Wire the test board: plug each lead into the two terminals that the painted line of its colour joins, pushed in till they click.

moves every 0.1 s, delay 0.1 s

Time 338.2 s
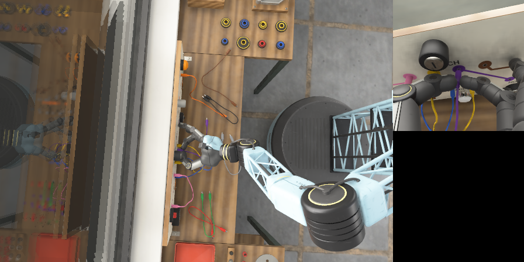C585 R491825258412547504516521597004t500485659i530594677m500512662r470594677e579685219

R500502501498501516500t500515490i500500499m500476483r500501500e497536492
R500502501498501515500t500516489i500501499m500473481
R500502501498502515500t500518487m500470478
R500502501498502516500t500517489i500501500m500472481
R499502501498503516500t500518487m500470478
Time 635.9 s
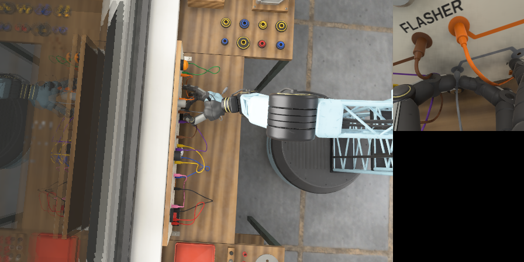C585 R493845302410544498515536592003t500484659i530594677m500510662r470594677e562703274

R500503501502504516500
R499502501502504516500
R500502500502504516500e501534499
R499501500502504516500
R499502500502505515500
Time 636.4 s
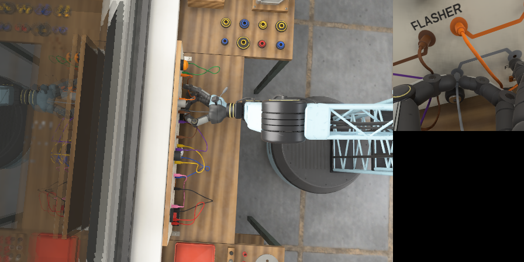C585 R493845302402518506512536593003t500484659i530594677m500510662r470594677e562720274

R499501500501505513500
R499501500501503510500
R499500500500501506500
hold
hold
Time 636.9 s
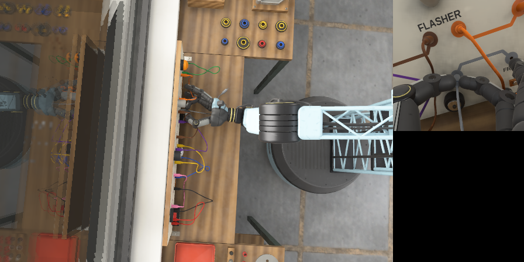C585 R494846302401499512510536593003t500484659i530594677m500510662r470594677e563733275

R499500500
hold
R498500500
R495500500
R491500501
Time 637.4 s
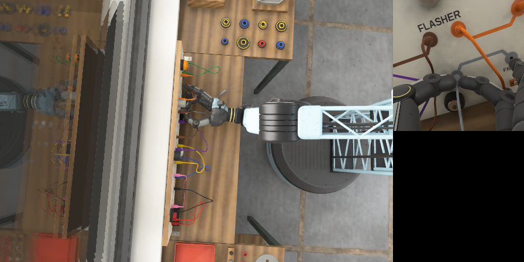C585 R494846302401498512510537593003t500484659i530594677m500510662r470594677e563733275

R488500502
R488501502
R490501501
hold
hold
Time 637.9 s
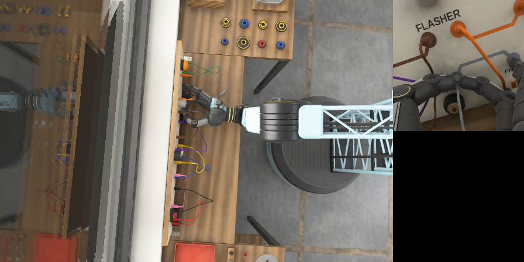C585 R492846302401498511510537592004t500484659i530594677m500511662r470594677e563733276

R495500501t500519488i500504498m500470478r500503498e500500497
R499499501499501500500t500511493i500515492m500483488r500514492e500499497
R500499501t500501497i500517491m500500496r500522487
R501499501t500503499i500522486m500501498r500523486
R506498501500499498500t500499499i500518487m500505498r500519487
R510497500499498495500t500495500i500514489m500509500
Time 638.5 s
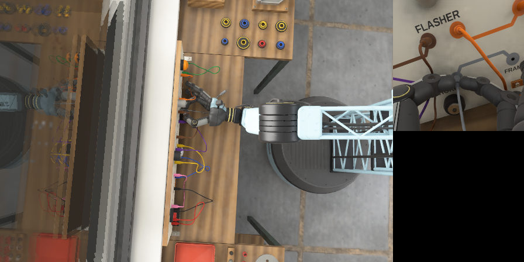C585 R492845302401498512511537592004t500483658i530608669m500511660r470610668e563733275

R510496501499496491500t500490500m500511500
R509496501498494487500t500491500
R508496501498493484500t500495500i500501499
R508496501498493484500
R508495501498494484500
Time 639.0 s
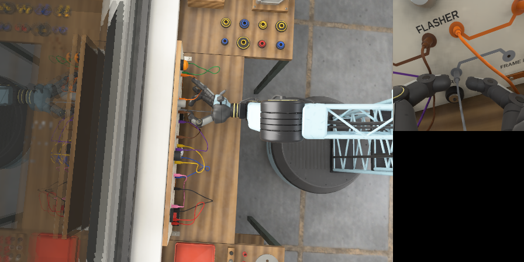C585 R497844303401516504510538592024t500475658i530625657m500522660r470623659e562720275

R508495501498494484500e500463494
R507495501498493483500
R507496501499493484500
R506497502499495487500
R505497502499496490500
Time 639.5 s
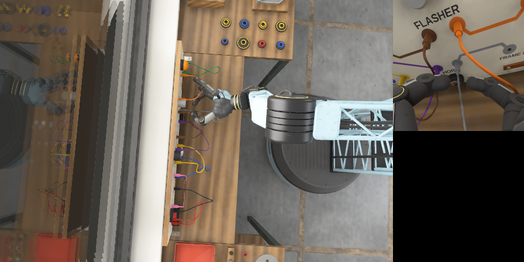C585 R501843303410543492510538592025t500475658i530625657m500523660r470623659e562702274

hold
R501499500500499498500
R500500500
hold
R501499499
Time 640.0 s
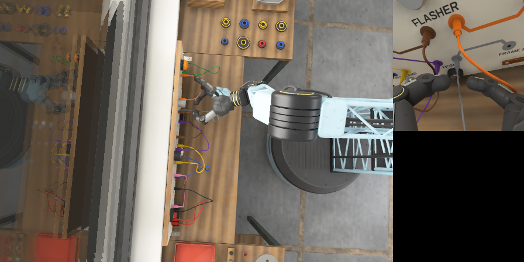C585 R502842303415551489510538592025t500475658i530625657m500523660r470623659e563697275

R505495496500500499500
R509490491501499499500
R512487488501499499500
R512487488501500498500
R511487488501500498500
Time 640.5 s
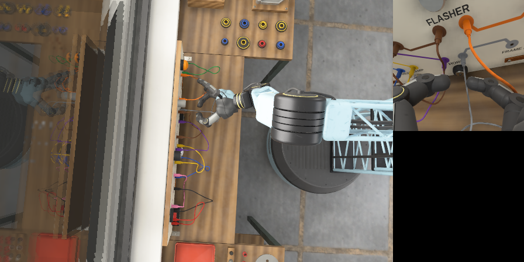C585 R507838299416552489510536593025t500475658i530625657m500523660r470623659e563692273

R511487489501499499500e503485486
R512488489501499499500
R510489490501499499500
R506493494501500499500
hold
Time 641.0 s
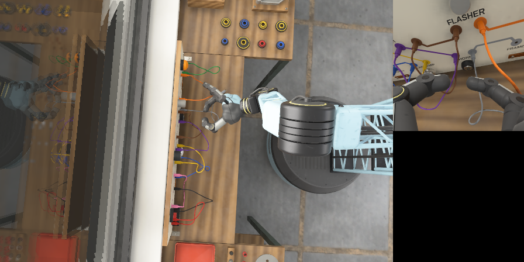C585 R512832294417555489510535593025t500475658i530625657m500523660r470623659e565684267

hold
hold
hold
R504499496499498500500
R507500493499497499500
R509500492499497499500
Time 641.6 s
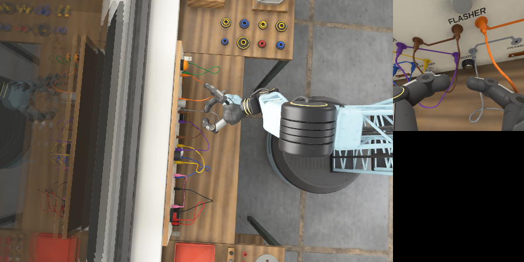C585 R513832293417555488510534593025t500475658i530625657m500523660r470623659e565683266

R508500492499497499500
R505500495
hold
hold
hold
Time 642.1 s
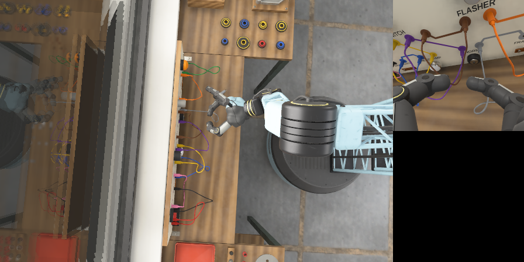C585 R516832290419556485507535593025t500475658i530625657m500523660r470623659e565683266

hold
hold
hold
hold
hold
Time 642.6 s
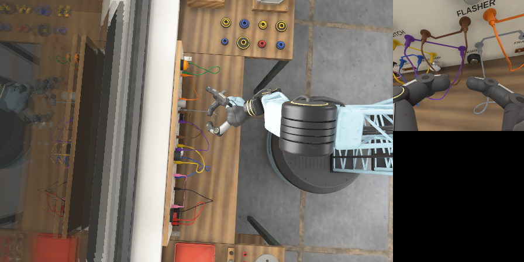C585 R516832290419556485507535593025t500475658i530625657m500523660r470623659e565683267

hold
R503501502501505499500
R505503504503510498500e502498485
R508504505504515498500e502498477
R509505506505518497500e503497473
